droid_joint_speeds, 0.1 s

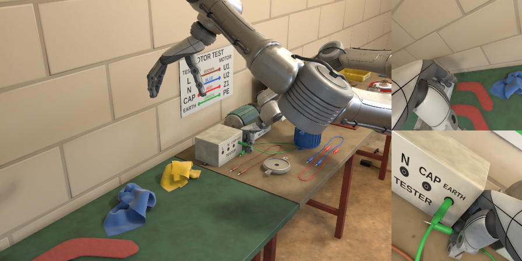R joints 77 48 -106 72 -123 27 -103, 732 -229 3, 2 12 -99, 100 -7 1, 0, tips 18 41 122, 19 60 124, 7 47 80, -11 43 71. L joints 93 89 -61 87 -100 91 -135, 611 453 512, 0 0 -100, -89 -46 0, 104, tips 9 10 133, 25 -112 135, 6 -113 135, -11 -113 131. Torso joints 815. Camera 64 1250 833, 48 -77 -41, -85 -52 -2

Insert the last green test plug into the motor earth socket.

[0.00, 0.00, 0.00, 0.01, -0.01, 0.01, 0.01, 1.00, 0.009, 0.065, -0.018, 0.010, -0.066, -0.025, 0.001, -0.002, -0.038, 0.003, 0.000, -0.035, 0.00, 0.01, 0.00, 0.01, 0.00, 0.00, 0.00, 0.00, 0.000, 0.000, 0.000, 0.000, 0.000, 0.000, 0.000, 0.000, 0.000, 0.000, 0.000, 0.000, 0.000]
